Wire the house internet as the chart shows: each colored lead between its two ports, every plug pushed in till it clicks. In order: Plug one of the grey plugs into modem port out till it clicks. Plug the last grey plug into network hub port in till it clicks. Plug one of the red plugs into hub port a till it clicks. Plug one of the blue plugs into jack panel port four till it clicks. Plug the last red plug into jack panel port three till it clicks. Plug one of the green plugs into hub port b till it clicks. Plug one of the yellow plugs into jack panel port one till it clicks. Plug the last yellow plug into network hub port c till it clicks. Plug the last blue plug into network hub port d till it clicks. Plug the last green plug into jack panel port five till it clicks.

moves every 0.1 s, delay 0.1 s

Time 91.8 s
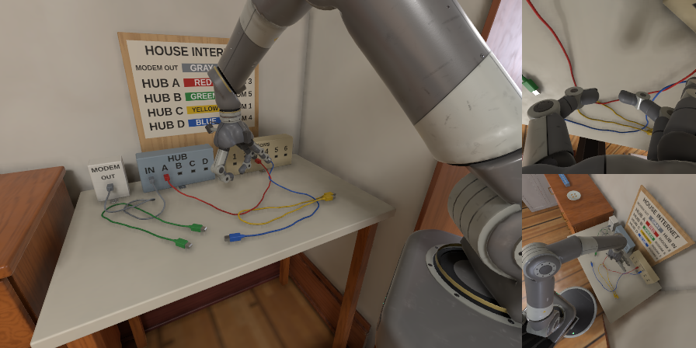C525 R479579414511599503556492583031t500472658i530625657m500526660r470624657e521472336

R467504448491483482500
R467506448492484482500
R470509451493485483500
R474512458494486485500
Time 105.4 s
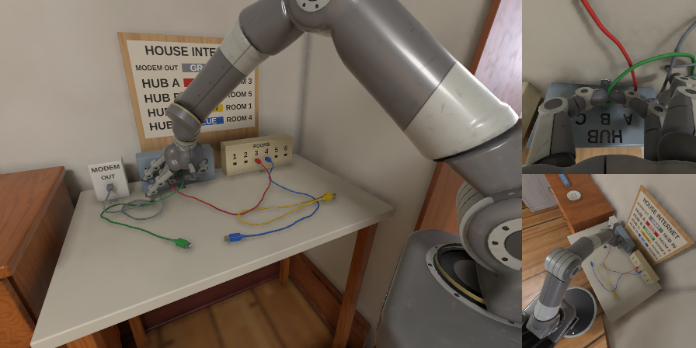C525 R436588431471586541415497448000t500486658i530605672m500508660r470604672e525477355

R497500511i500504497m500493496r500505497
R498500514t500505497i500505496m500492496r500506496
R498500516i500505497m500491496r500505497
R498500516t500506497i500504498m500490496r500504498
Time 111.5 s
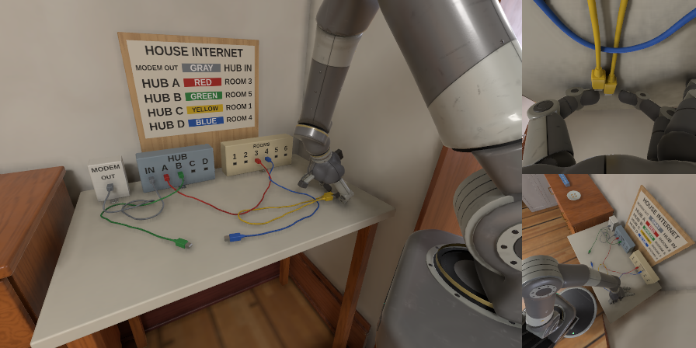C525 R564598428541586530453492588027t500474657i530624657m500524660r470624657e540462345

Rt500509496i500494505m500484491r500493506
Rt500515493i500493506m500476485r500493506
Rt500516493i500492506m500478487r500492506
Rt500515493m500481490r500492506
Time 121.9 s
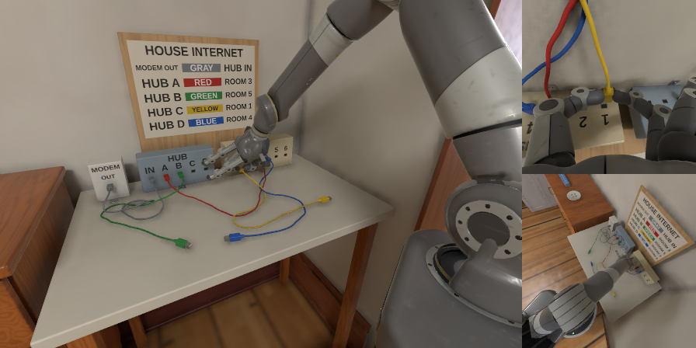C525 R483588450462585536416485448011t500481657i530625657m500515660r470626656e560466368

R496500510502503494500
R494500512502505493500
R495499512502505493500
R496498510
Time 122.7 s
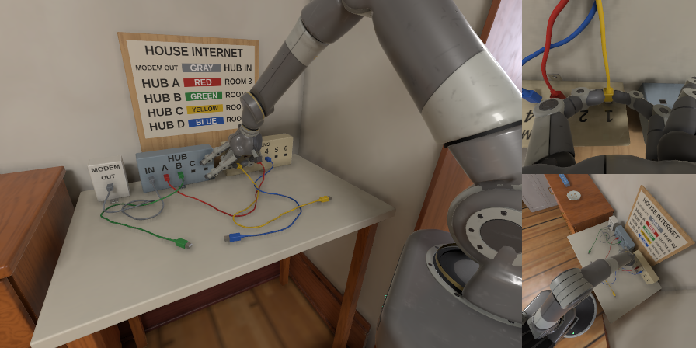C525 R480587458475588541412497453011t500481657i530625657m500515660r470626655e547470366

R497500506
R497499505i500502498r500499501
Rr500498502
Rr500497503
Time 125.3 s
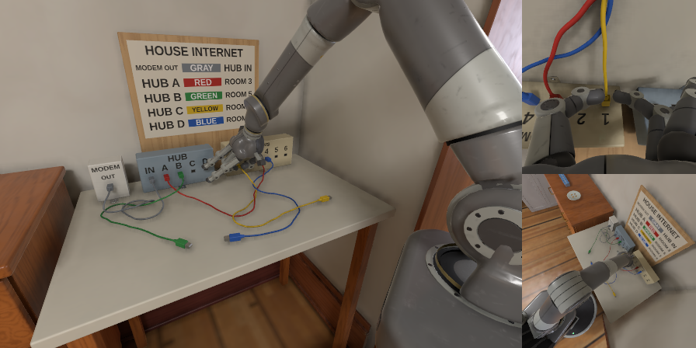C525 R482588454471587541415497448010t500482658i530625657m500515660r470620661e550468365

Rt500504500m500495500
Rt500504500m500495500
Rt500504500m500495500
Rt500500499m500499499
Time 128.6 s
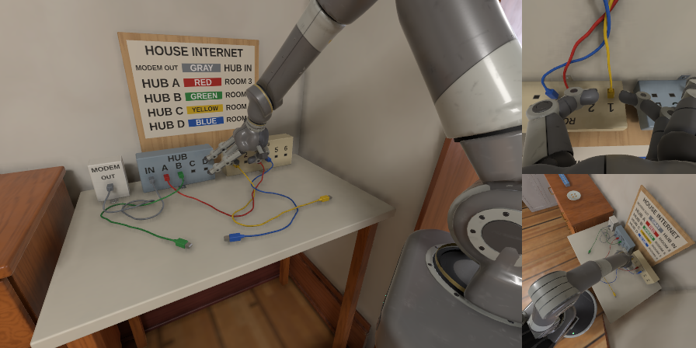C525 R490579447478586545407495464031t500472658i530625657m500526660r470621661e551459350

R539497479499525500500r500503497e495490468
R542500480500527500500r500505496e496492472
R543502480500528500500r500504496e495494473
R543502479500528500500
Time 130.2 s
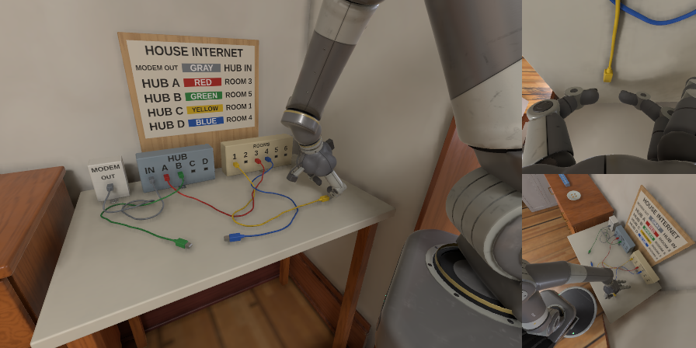C525 R552588418538586533448491585031t500472658i530625657m500526660r470625657e543456330

hold
hold
R497511502500503499500
R496521503500505499500
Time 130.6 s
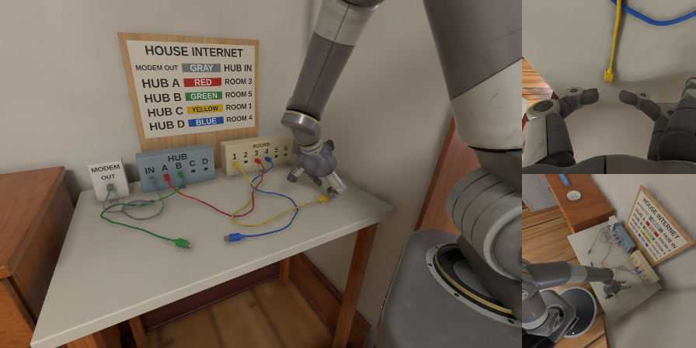C525 R552588418538586532448491585031t500472658i530625657m500526660r470625657e541458331

R496524503
R499519501
R501513500
R500508500
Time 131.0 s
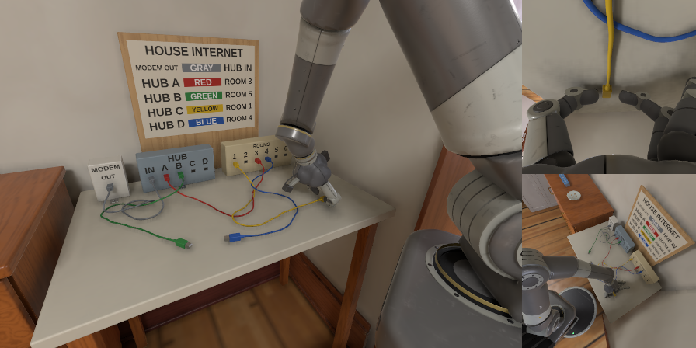C525 R551598419541586531451492587031t500472658i530625657m500526660r470625657e533463335

R500504500
R499504500
Rt500499502
hold
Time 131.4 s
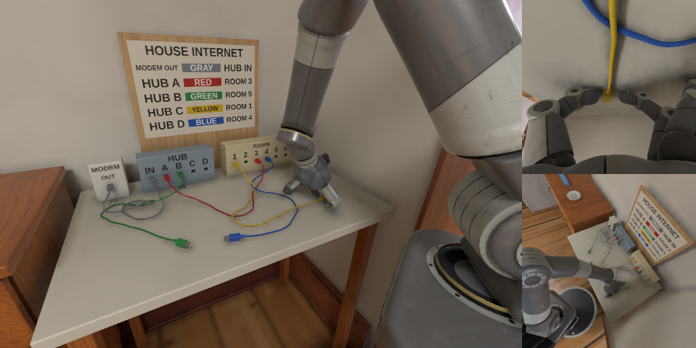C525 R552599419541586530451492587030t500473656i530625657m500526660r470625657e533463335

R499503501501501500500t500502502m500496500
Rt500510502m500488500
hold
R499504501t500509501m500495500
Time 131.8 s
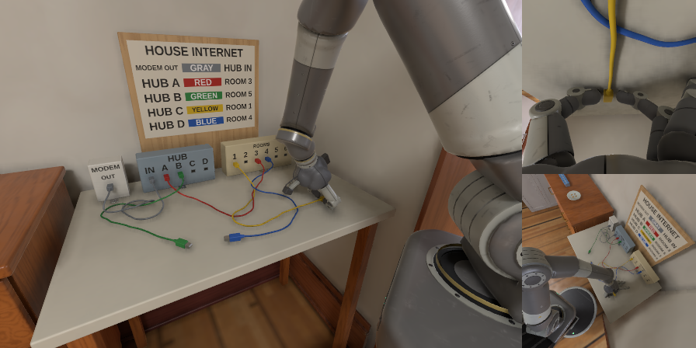C525 R551599418541586530452492587015t500479657i530625657m500517660r470625657e533463335

Rt500499501
Rt500500498i500497503m500489494r500497503
Rt500506495i500493506m500478486r500493506
Rt500512493m500473482r500493506
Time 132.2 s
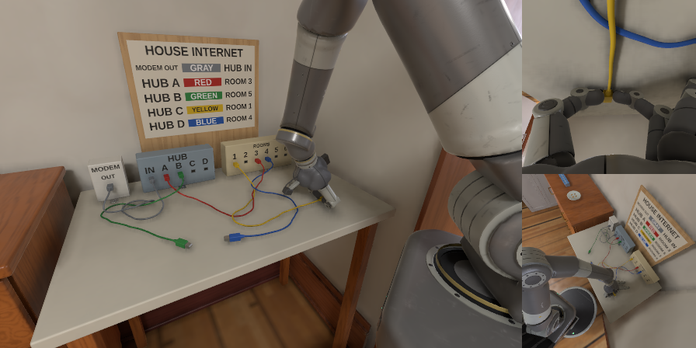C525 R551599419541586531452492587011t500480655i530624658m500513658r470622660e533463335

Ri500492507m500477485r500492506
Rt500516493m500475485r500492506
Rr500492506
Ri500490508r500492505
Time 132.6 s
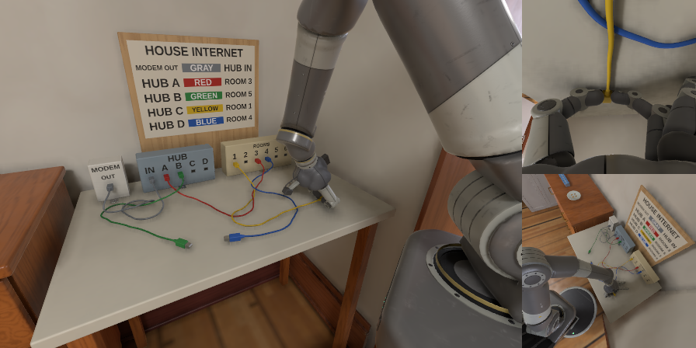C525 R551599419540586531452491587010t500480655i530622660m500513659r470612667e533463335

Rt500515493i500490508r500492505
R501502500t500514494m500477486r500493504
R501499500t500513494m500478486r500493504
R501495500i500490507m500479487r500494503
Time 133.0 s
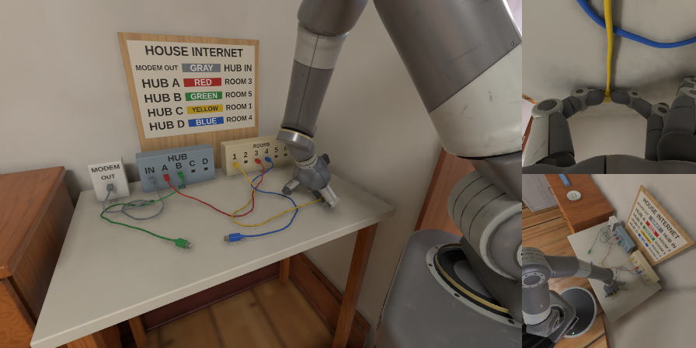C525 R551598419540586532452490587010t500480656i530620662m500513659r470603673e533463335

R501490499499500499500t500512495i500490507m500479488r500495502
R500486499499499499500t500511495i500492506m500480489r500496502
R496481500500497499500t500510495i500492505m500483490r500496502
R491478501500493500500t500507497i500492505m500488493r500495502
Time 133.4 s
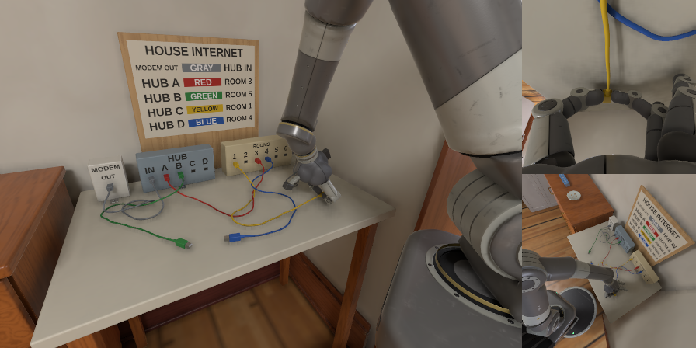C525 R550592419540586532450491586010t500480656i530609670m500513659r470597676e538460332

R480475502500488500500t500504499m500493497
R468473504500483500500i500495503r500497501
R458475504501480500500m500491495r500499500
R452479505501478500500t500506497m500489494r500501500
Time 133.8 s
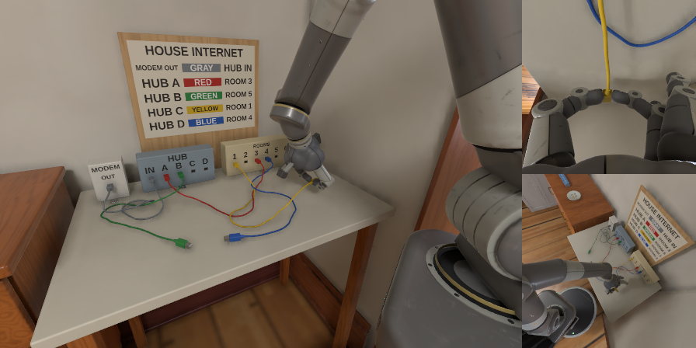C525 R537581420530586541431490571011t500480657i530601674m500514660r470593677e547454326

R449484506501477500500t500507497i500499500m500488493r500502499
R448488506500477501500t500508496m500486492
R447492505500477501500t500509495m500484490
R447495505501476501500t500510494i500498501m500482489
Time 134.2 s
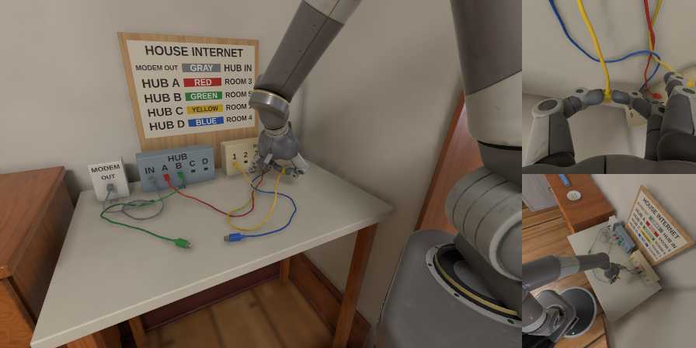C525 R513575422514586549410490543010t500480656i530600674m500513660r470594676e548454325

R447499506501476502500t500510495i500497501
R448501506500477502500t500512495m500481489
R448504506500477502500i500497501
R447506506500476502500
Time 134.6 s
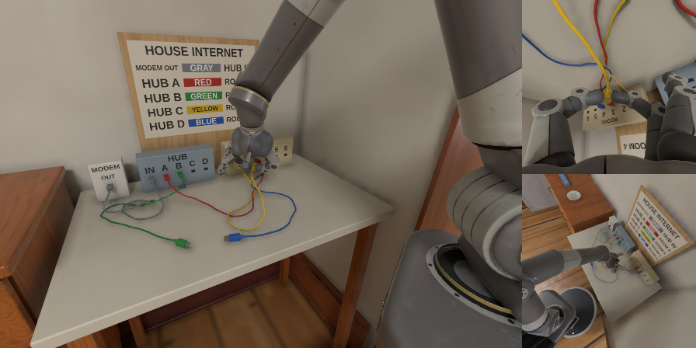C525 R492575424497586551401489512010t500481656i530597675m500513660r470594676e545455328

R447508506500476502500
R448510507500476502500t500510495i500499501m500482490
R449513508500476502500
R451514509500477502500
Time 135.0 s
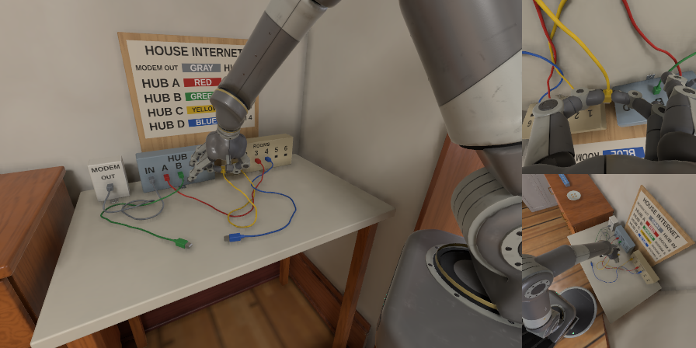C525 R468579427477585547404488476010t500481657i530596676m500514660r470594676e541459337

R458515509499481502500t500509496i500499500m500483491
R466515510499485502500
R477514510499489502500m500484491
R487512509500493501500
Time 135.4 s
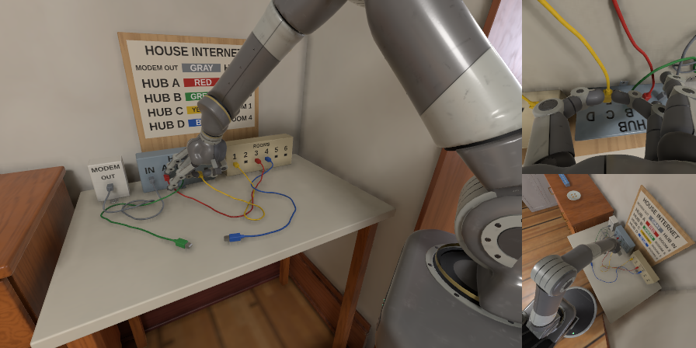C525 R449586431464586538414486450010t500481657i530594676m500514660r470594676e537469355

R494507506500496501500
R498503502t500507497m500486493
Rt500504498i500499500m500491496r500499501
Rm500493497
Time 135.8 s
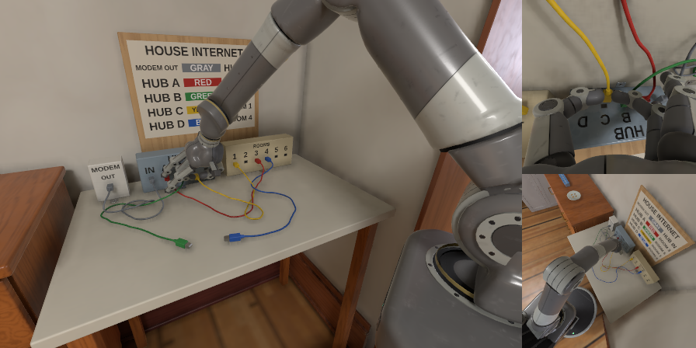C525 R448588432462585536416486447010t500480657i530594676m500514660r470594676e537471359

Ri500508496r500508496
Rt500504498i500517491r500517490
Ri500517490m500492496r500517490
Ri500517489r500517489
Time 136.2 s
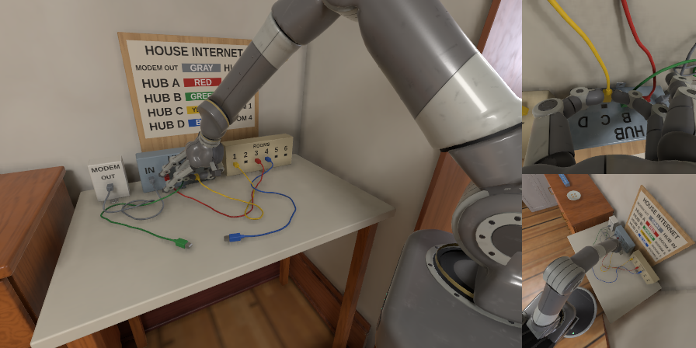C525 R448588432462585536416485447011t500480657i530605671m500514661r470605671e537471359

Ri500515490r500514490
Ri500511492r500512491
Ri500508493r500509493
hold
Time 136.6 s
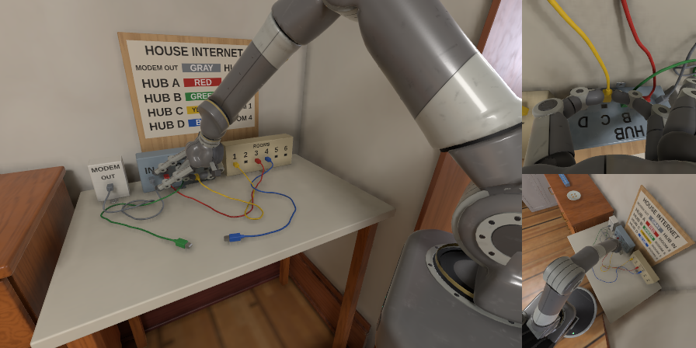C525 R448588432462585536416485447011t500480657i530622659m500514661r470623658e537471359

hold
hold
R499500503501499497500
R497499507502499494500
R496499509503498493500
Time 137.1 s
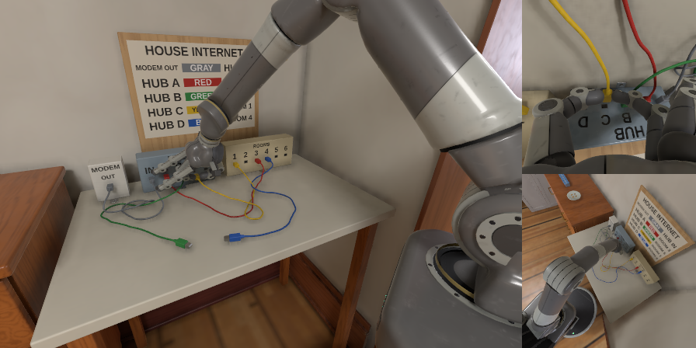C525 R447588433464586537417488446011t500480657i530622660m500514661r470625656e535472358

R497500509503498494500
R497500508
R497499507501500499500
R497500506
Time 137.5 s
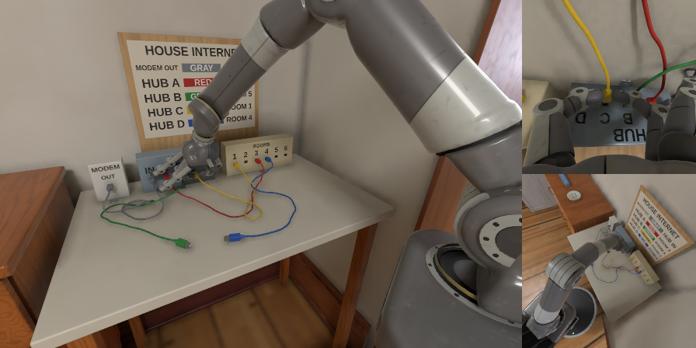C525 R446587437470587539417496444011t500480657i530622660m500514661r470625656e532474359

R497500506
R497500507
R497500506
R497499505
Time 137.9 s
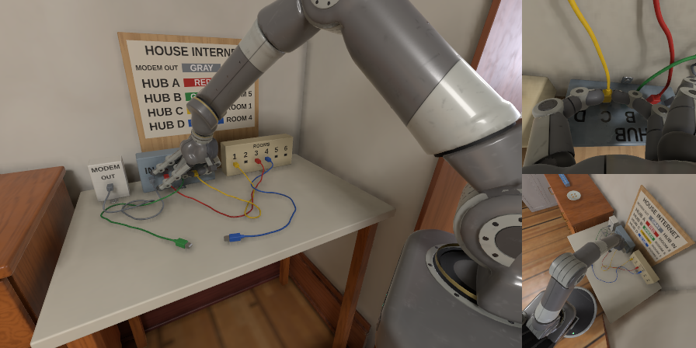C525 R445588439470587539417496444011t500480657i530622660m500514661r470625656e531476361

hold
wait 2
R500500502t500502499i500503497m500496498
R500500501t500500501i500501500m500499500
Rt500498500m500501500
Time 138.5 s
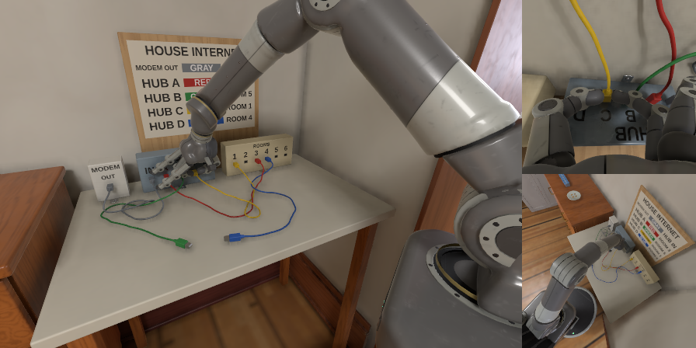C525 R444587440470587539417496444011t500480657i530621660m500514661r470625656e531476361

R500500500t500497500m500503500
R502501497500502500500t500496500i500501500m500504500
R504501493500503500500t500495500i500501499m500507499r500499500
R504502490501503500500t500498500i500501499m500507499
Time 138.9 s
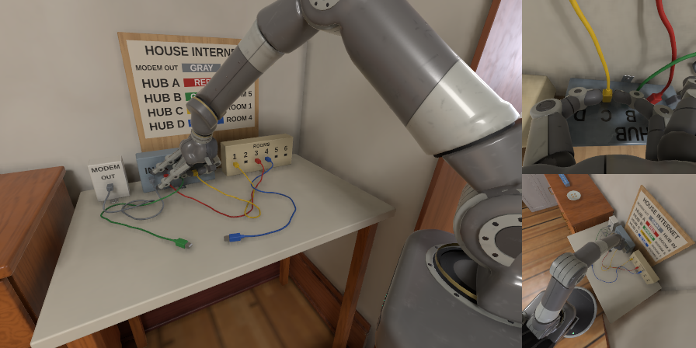C525 R445588439470587540416496446018t500476657i530623659m500518661r470625656e531475359

R504502491501503500500t500501500i500501499m500504499
R502501495t500501501i500505496m500501500r500505496
R501501499t500501501m500499500r500503497
Rr500503497
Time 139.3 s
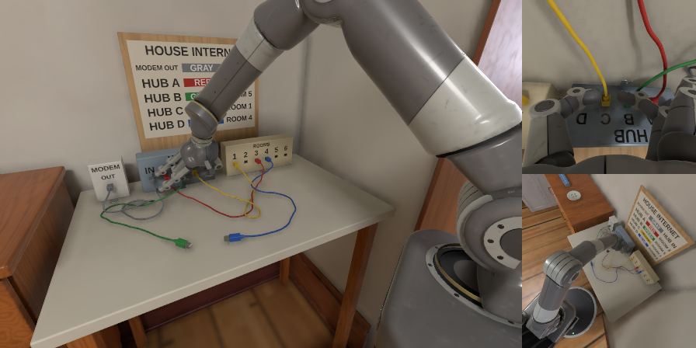C525 R446588436472586542414496449024t500476657i530621660m500523660r470620661e530474356

Rr500504496
Rr500505496
hold
Rt500505500m500495500
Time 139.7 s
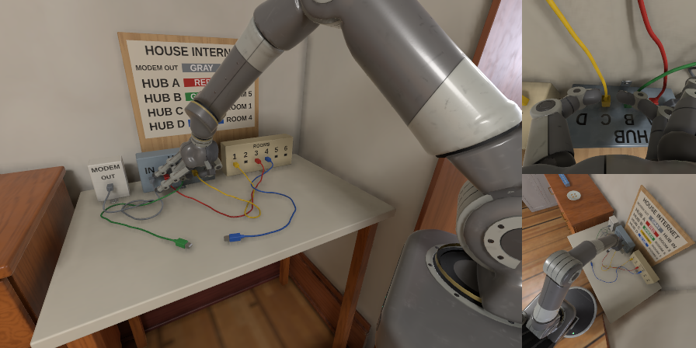C525 R446588436472586541414497449023t500476658i530624657m500522660r470622659e530474356

hold
Rm500495500
Rt500504500m500495500
Rm500495500
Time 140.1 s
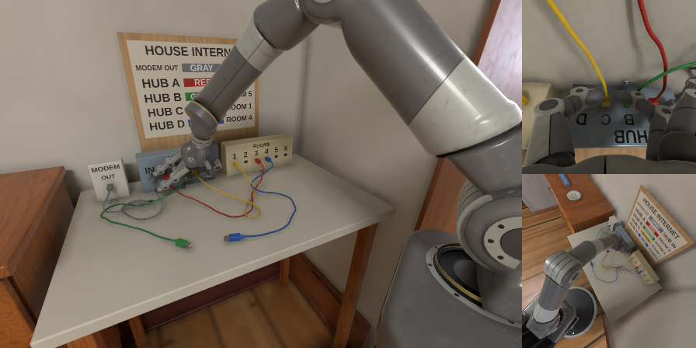C525 R446588436472586541414497449014t500480658i530624657m500517660r470625657e530474356

Rt500503500m500495500
Rt500504500m500495500
Rt500504499m500495500
Rt500505499m500495500
